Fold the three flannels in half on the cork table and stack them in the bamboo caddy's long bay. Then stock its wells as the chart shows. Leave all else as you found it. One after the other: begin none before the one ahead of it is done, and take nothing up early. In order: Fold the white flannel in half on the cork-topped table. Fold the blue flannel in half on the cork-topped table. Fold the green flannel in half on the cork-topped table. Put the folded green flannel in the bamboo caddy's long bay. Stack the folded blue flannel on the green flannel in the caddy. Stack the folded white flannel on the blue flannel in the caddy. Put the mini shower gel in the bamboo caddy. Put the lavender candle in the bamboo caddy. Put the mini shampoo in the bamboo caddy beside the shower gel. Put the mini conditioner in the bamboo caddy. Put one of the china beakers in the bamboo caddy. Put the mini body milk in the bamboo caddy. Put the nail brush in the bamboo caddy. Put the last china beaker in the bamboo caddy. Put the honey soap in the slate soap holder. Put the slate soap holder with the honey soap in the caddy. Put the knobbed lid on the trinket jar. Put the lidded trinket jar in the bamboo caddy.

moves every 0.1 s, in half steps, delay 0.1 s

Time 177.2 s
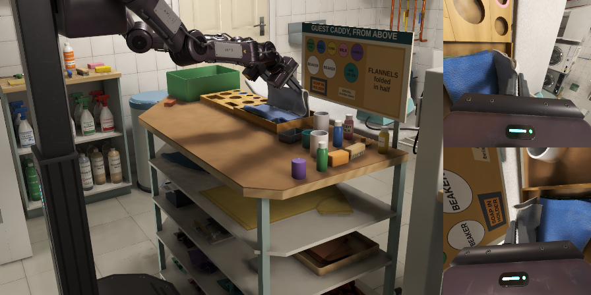C520 R567598673561571534438570465004e474543586 L546598710562571534562430535003e423544676

R484504489 L482504491
R480502489 L482502491
R481500487500500500500 L480500491500498500500
R481500487 L480502491
R482500489500500500500 L482502491
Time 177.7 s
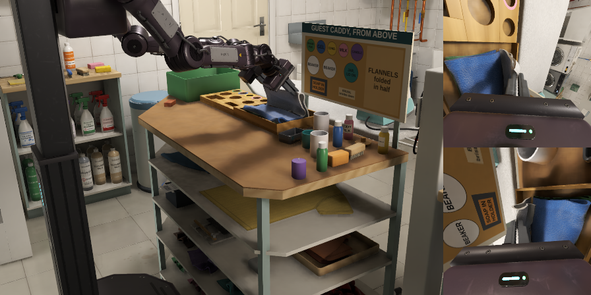C520 R563599671561571534438570465004e471546583 L542599708561571534562430535003e419546676

R482502489 L480502489
R483502487 L480500489500500502500
R484500489500500500500 L482500491
R486500491 L486500493
R490500492 L488500495
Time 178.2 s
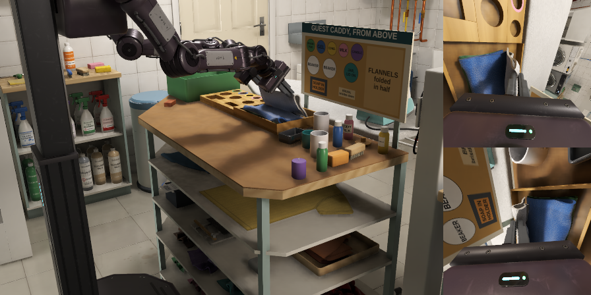C520 R558600668561572534438570465004e468550579 L537600705561572534563431535003e414550676

R492500494 L492500496
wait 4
R498498498500500500500
hold
hold
R496496496 L494498498
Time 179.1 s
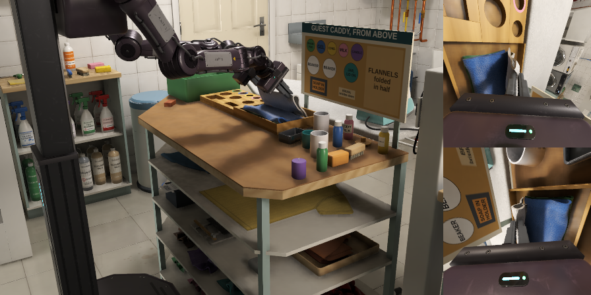C520 R558600668560572534437570465004e468550578 L537600705561572534563431535003e413550676

R494496494 L492498496
R488498491498500500500 L488496493500500500500
R484498491498500502500 L484496491
R480498489 L478500491500500502500
R479500487 L478502489
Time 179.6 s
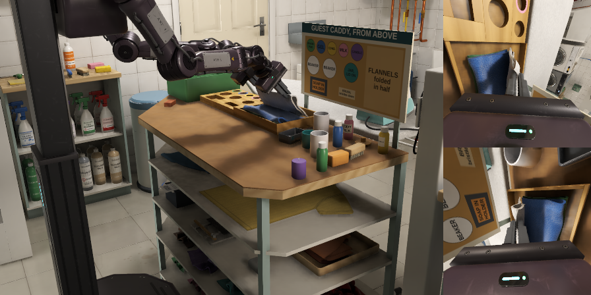C520 R555600666560573534437568464004e466552576 L534600703560573533563431536003e410552676

R481506487498500502500 L480504491498500502500
R483510487e490504502 L480510491498500504500
R484512489500500502500 L482514491
R484514491500502502500 L484514491500498502500
R484516491498502502500 L484516491500498502500
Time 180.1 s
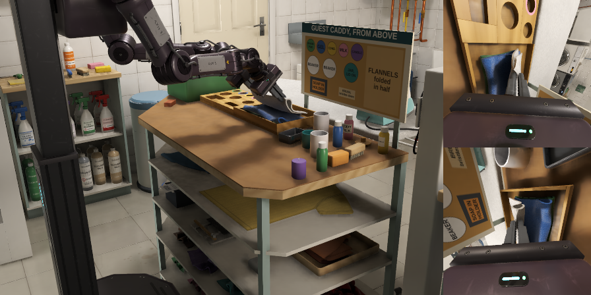C520 R551603664558574533435567463004e463553574 L530603701559574532565433536003e407553675

R486516489498500502500 L484516491498500504500
R486516489498500504500 L486516491
R488516491498500504500 L488516493498500504500
R488518493498500504500 L488518495
R490518494498500504500 L488516493498500504500
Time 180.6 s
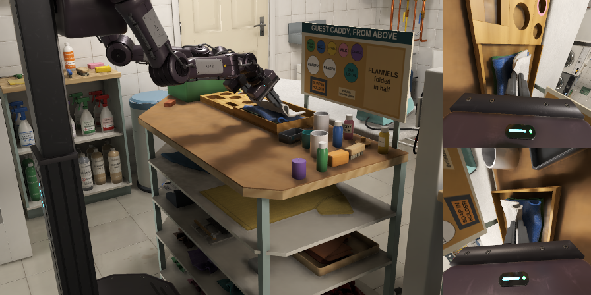C520 R547608662556577531433564462004e461554573 L526608699556577531567436538003e405554674

R490516494498500504500 L490516494
R490514494498500504500 L492516496500500504500
R494514494 L492516496500500504500
R496514496498500502500 L494514498
R496512498 L496512498498498502500
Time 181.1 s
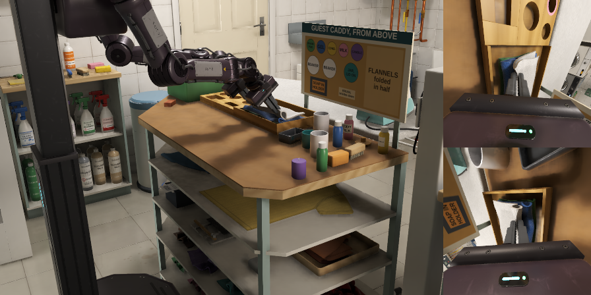C520 R545613660553579530431561461004e461554574 L525613698554579530569438538003e406554673

R498510498 L496510500
R498508498500500502500 L498506500500500502500
L498504500
R498500498
hold
